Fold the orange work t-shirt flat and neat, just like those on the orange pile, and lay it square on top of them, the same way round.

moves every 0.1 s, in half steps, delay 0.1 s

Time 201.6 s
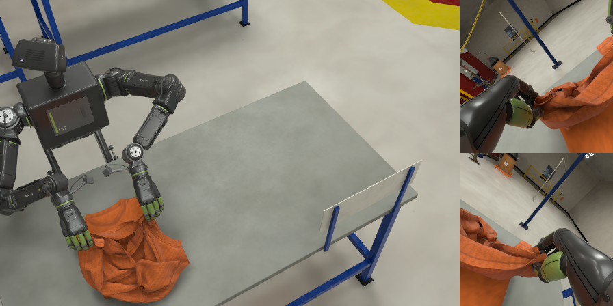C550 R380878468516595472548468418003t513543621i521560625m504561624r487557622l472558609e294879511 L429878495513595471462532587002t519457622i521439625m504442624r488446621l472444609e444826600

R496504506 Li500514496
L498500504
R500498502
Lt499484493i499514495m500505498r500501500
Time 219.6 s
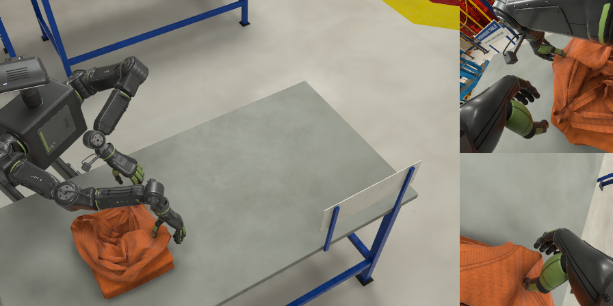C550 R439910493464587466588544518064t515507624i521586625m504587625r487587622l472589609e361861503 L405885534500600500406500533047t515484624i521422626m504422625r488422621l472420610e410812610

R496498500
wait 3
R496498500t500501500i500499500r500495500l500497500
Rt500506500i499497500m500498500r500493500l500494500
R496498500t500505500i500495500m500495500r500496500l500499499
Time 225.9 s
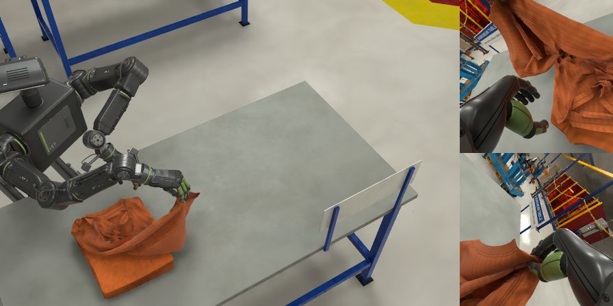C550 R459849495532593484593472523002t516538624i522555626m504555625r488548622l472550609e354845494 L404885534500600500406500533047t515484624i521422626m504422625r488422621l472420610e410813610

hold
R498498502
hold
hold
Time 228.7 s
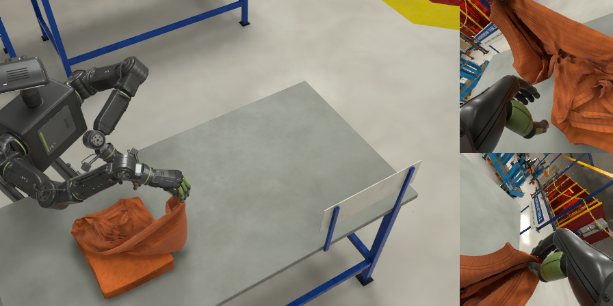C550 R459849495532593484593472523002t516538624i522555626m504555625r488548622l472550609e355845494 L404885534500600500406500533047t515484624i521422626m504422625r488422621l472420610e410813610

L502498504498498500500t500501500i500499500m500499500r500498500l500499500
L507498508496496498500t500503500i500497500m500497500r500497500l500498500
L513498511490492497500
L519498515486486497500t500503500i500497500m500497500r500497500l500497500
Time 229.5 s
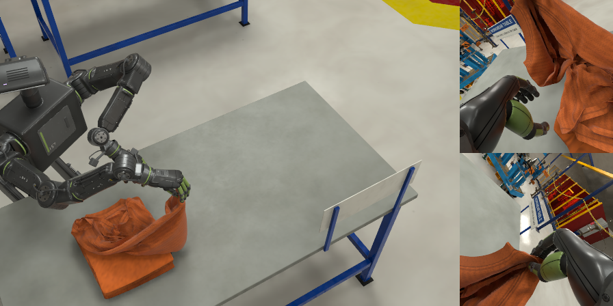C550 R459849495532593484593472523002t516538624i522555626m504555625r488548622l472550609e355845494 L412885538506598483402509515055t515488624i521418626m504418625r488417621l472415610e413813616

L529506512477476494500m500498500e507506508
L529504510477476494500t500503500i500497500m500497500r500497500l500498500
L527506508477474494500
L524506504477476494500t500502500i500497500m500498500r500497500l501498500
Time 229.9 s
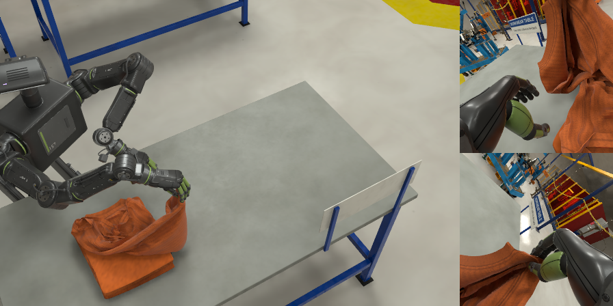C550 R459849495532593484593472523002t516538624i522555626m504555625r488548622l472550609e355845494 L418886540514594470401514496060t515491624i521416626m504416625r488415621l472412610e414815618

L520506501480480495500
L516506501484484497500t500502500i500498500m500498500r500498500l500498499
L510502501490488497500m500498500
L504502500494492496500
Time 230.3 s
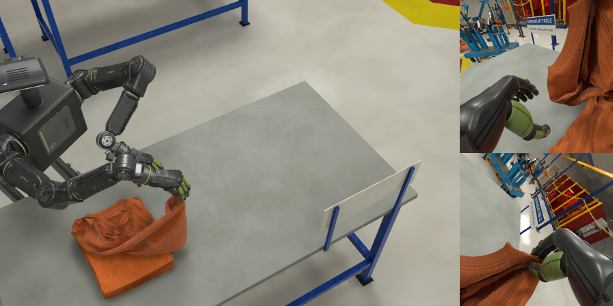C550 R459849495532593484593472523002t516538624i522555626m504555625r488548622l472550609e355845494 L424888540524588458404515477065t515493624i521413626m504413625r487412621l473412610e415818616

L500500500
hold
hold
hold
hold
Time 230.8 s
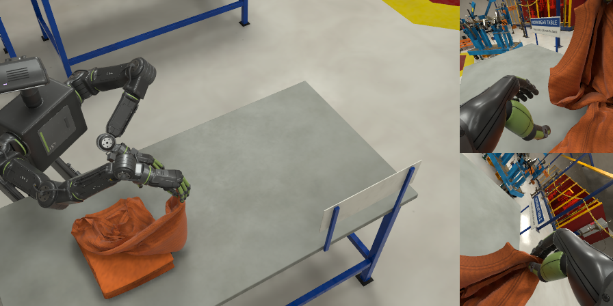C550 R459849495532593484593472523002t516538624i522555626m504555625r488548622l472550609e355845494 L425888539526587457405516475066t515494624i521412626m504412625r487412621l473413610e415819616

L500498502t500501500i500499500r500499500
L502498504498500500500
L506500506496502502500m500499500
L515502507494504502500
L521504511492504503500t500501500i500499500m500499500r500499500l499496499
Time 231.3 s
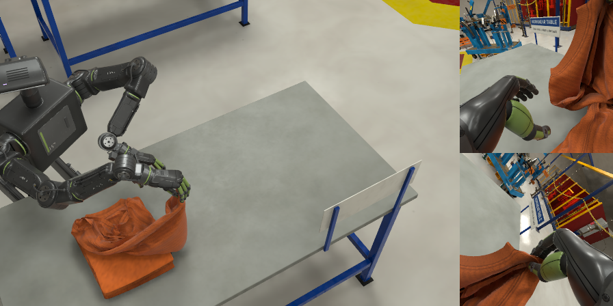C550 R459849495532593484593472523002t516538624i522555626m504555625r488548622l472550609e355845494 L427889540524586455404514476068t515494624i521412626m504412625r487411621l473413610e417820619

L527506510488506503500m500499500
L528508506484508503500t500502500m500499500r500499500l500496499
L528512500484508503500
L526514494484508503500i500499500m500499500r500499500
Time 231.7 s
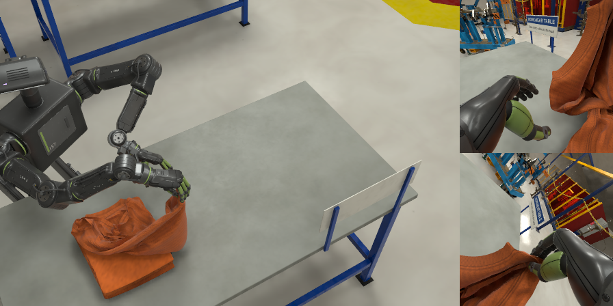C550 R459849496532593484593472523002t516538624i522555626m504555625r488548622l472550609e355845494 L432890541520582446403510479070t515496624i521411626m504411625r487410621l472409609e420822625

L521514486482508503500
L517514483482506503500m500499500r500499500l500498499
L512514475488504501500
L510514469t500501500i500499500m500499500r500499500e502514476
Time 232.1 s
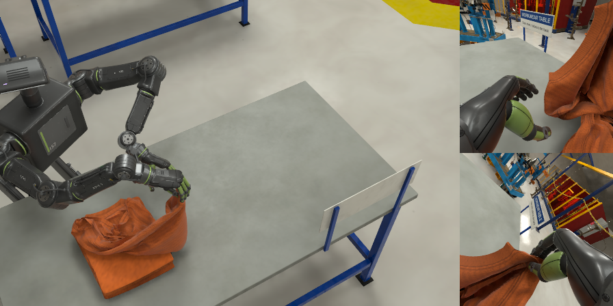C550 R459849496532593484593472523002t516538624i522555626m504555625r488548622l472550609e355845494 L437894536515575435401506484071t515496624i521410626m504410625r487409621l473410609e423830630

L508514465e500510466
L506514466500500500500t500502500i500498500m500499500r500499500l499496499e500512466
L502512468e498512468
L500506474m500499500r500499500l499496499
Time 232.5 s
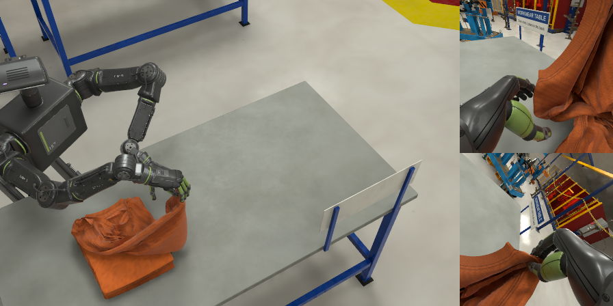C550 R459849495532593484593472523002t516538624i522555626m504555625r488548622l472550609e354844494 L439898529515575435401506484074t515498624i521409626m504409625r487408621l473409609e423832624

L501504484
L501500492
L500498496
hold
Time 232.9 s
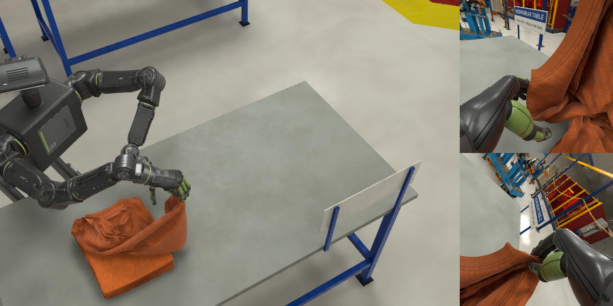C550 R459849495532593484593472523002t516538624i522555626m504555625r488548622l472550609e355845494 L439899526515574435401506484075t515498624i521408626m504408625r487408621l472406608e422833620

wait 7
Lt501499500i500499500r500505500l500504502
Lt501491500i500503500m500502500l500505502
Lt500499500i500500499m500501500r500502500l500503501
Lt500490500i500505500m500504500r500502500l500502500
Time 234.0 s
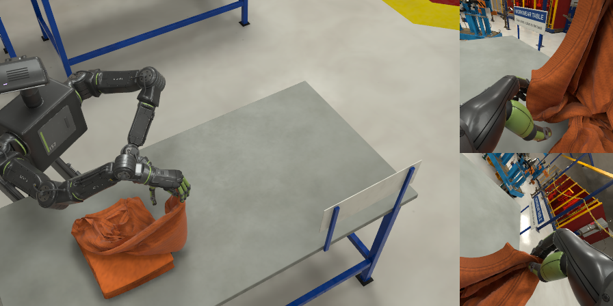C550 R459849495532593484593472523002t516538624i522555626m504555625r488548622l472550609e355845494 L439899526515574435401506484072t515496624i521408626m504409625r487412621l472410609e422833620

Lt500499500i500504500m500504500
L496498500t500493500m500502500r500503500l500501499
Lt499500500i500501500m500501500l499499499
Lt500497500i500502500m500501500r500504500l499500499
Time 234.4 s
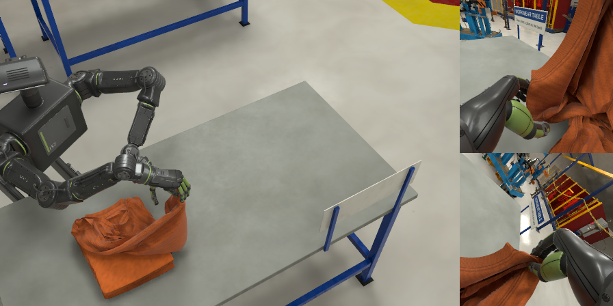C550 R459849495532593484593472523002t516538624i522555626m504555625r488548622l472550609e355845494 L439899526515574435401506484061t515489625i521413626m504413625r487414621l473416611e422833619

L498496502t501488499i500507500m500504500r500504500l499500498
Lt500501500i500500499m500501500r500502500l499498498
Lt500494500i500504500m500504500r500504500l499501498
L498498500t499504500m500505500r500501500l500500499
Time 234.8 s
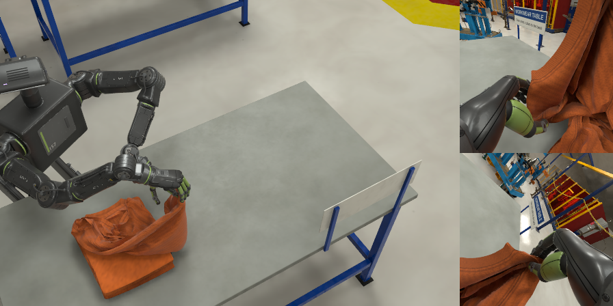C550 R459849495532593484593472523002t516538624i522555626m504555625r488548622l472550609e355845494 L439898526515574435401506484051t516483624i521417625m504415625r487418621l473418610e422833620

Lt500499500i500506500r500504500l500503500
Li500504500m500505500
L498496500t500495500i500502500m500501500r500504500l500504500
Lt500499500i500501500m500501500r500501500l500501500
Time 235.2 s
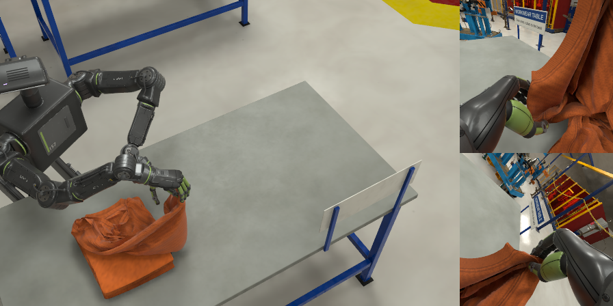C550 R459849495532593484593472523002t516538624i522555626m504555625r488548622l472550609e355845494 L439899526515574435401506484047t515484624i521422625m504421625r487422621l472420609e422833619

Lt500496500i500503500m500502500r500505500l500505500
Lt500499500i500501500m500501500r500502500l500502500
Lt500495499i500503500m500501500r500504500l500504500
Lt500501500i500501500m500501500r500499500l500499500
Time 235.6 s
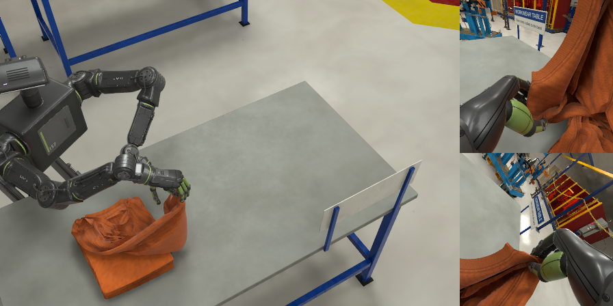C550 R459849495532593484593472523002t516538624i522555626m504555625r488548622l472550609e355845494 L439898525515574435401506484040t515479624i521426625m504423625r487426621l472425609e422833619

Lt500497500i500502500r500503500l500503500
Lt500501500m500501500r500501500l500502500
Lt500498500i500503500m500505500r500502500
hold
Lt500498500i500501500m500501500r500503500l500502500
Lt501488498i500506499m500502499r500504500l500504500
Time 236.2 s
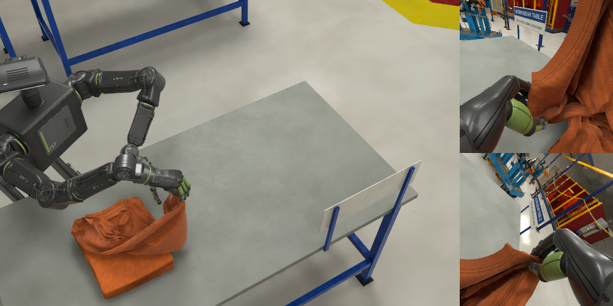C550 R459849495532593484593472523002t516538624i522555626m504555625r488548622l472550609e355845494 L439898525515574435401506484035t515478624i521428625m504427625r487428621l472427609e422833619

Lt499500500i500501500m500502500
L496496502t500494499i500504500m500503500r500503500l500503500
Lt500503501i500499501m500500501r500501500l501500500
Lt501492498i500504499m500501499r500502500l500502500
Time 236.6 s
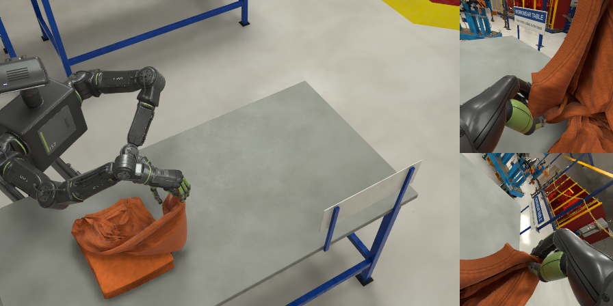C550 R459849495532593484593472523002t516538624i522555626m504555625r488548622l472550609e355845494 L439898526515574435401506484026t515472624i521432625m504429625r487433621l472431609e422833619

L498498500t500502501i500501500m500501500r500501500l500501500
Lt500495499i500504499m500502499r500503500l500503500
Lt499503501i500501500m500504500r500500501l501500500
Lt500501500i500499500m500499500r500502500l500502500
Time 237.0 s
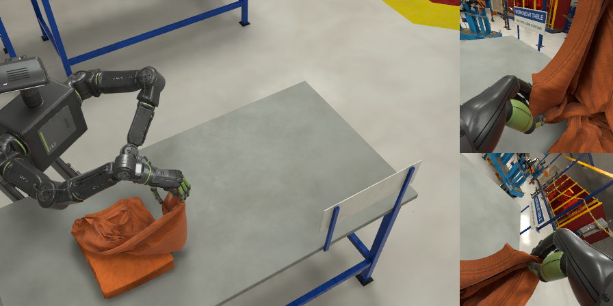C550 R459849495532593484593472523002t516538624i522555626m504555625r488548622l472550609e355845494 L439898525515574435401506484022t515469623i521434625m504431625r487435621l472433609e422833619

Lt501492498i500503499m500501500
Lt500501500i500499500m500499500
Lt500493499i500503500m500503500r500501500l500501500
Lt501487496i500507499m500505499
